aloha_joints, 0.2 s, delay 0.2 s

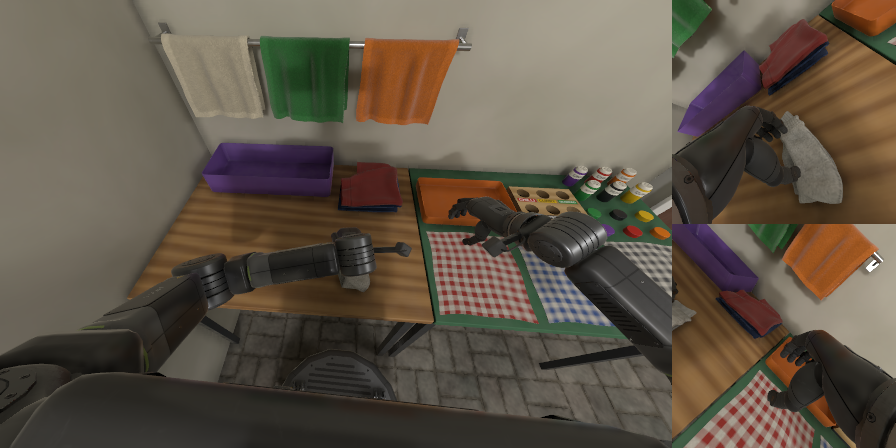R joints 10 60 -16 123 46 -52 21, 449 -278 944, 24 9 -97, 91 33 26, 56, tips 15 11 124, 21 82 125, 4 82 125, -13 82 122, -27 85 109. L joints 44 14 -74 107 8 -101 82, 402 -11 843, 1 0 -100, -99 -15 -1, 57, tips 15 -11 125, 21 -83 125, 4 -82 125, -13 -83 122, -28 -85 109. Torso joints 335. Base. Head 5 52. Camera 73 4 1419, 60 6 -80, 9 -100 0
[0.763, 0.239, -1.300, 1.873, 0.139, -1.759, 1.438, 0.59, 0.015, -0.011, 0.125, 0.021, -0.083, 0.125, 0.004, -0.082, 0.125, -0.013, -0.083, 0.122, -0.028, -0.085, 0.109, 0.182, 1.054, -0.280, 2.142, 0.797, -0.904, 0.369, 0.59, 0.015, 0.011, 0.124, 0.021, 0.082, 0.125, 0.004, 0.082, 0.125, -0.013, 0.082, 0.122, -0.027, 0.085, 0.109, 0.335, 0.000, 0.000, 0.000, 0.087, 0.906]

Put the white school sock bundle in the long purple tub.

[0.731, 0.238, -1.313, 1.811, 0.110, -1.693, 1.457, 0.59, 0.015, -0.011, 0.125, 0.021, -0.083, 0.125, 0.004, -0.083, 0.125, -0.012, -0.083, 0.122, -0.027, -0.084, 0.109, 0.182, 1.055, -0.280, 2.141, 0.798, -0.903, 0.369, 0.59, 0.015, 0.011, 0.124, 0.021, 0.081, 0.126, 0.004, 0.082, 0.126, -0.013, 0.083, 0.122, -0.027, 0.085, 0.109, 0.335, 0.000, 0.000, 0.000, 0.088, 0.905]
